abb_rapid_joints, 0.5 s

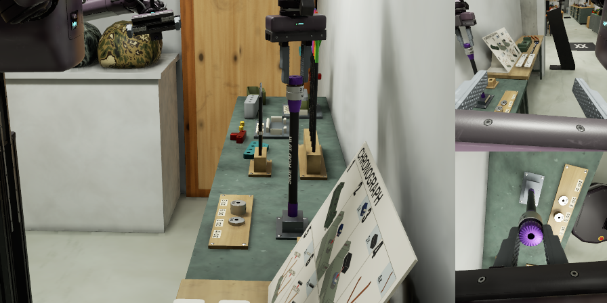R joints 120 21 -131 62 -78 38 22, 615 -236 331, 0 0 -100, -98 -22 0, 28. L joints -49 54 48 139 -50 52 -138, 297 157 382, 9 -99 -7, -99 -8 -14, 110. Torso joints 781. Base. Camera 478 -1564 583, 0 96 -29, 100 0 -1
T_ROB_R: MoveAbsJ [120.1,20.8,-130.8,61.8,-77.9,38.1,22.3], vmax, fine, tool0;
T_ROB_R: g_MoveTo 28.4;
T_ROB_L: MoveAbsJ [-48.7,53.5,48.2,139.5,-50.1,52.5,-138.4], vmax, fine, tool0;
T_ROB_L: g_MoveTo 110.0;
Set_torso [781.4];
Set_base [0.0,0.0,0.0];

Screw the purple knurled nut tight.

T_ROB_R: MoveAbsJ [120.3,20.5,-131.3,61.5,-78.5,38.5,85.1], vmax, fine, tool0;
T_ROB_R: g_MoveTo 0.0;
T_ROB_L: MoveAbsJ [-48.7,53.3,48.4,139.7,-50.2,52.5,-138.3], vmax, fine, tool0;
Set_base [0.1,0.0,0.0];
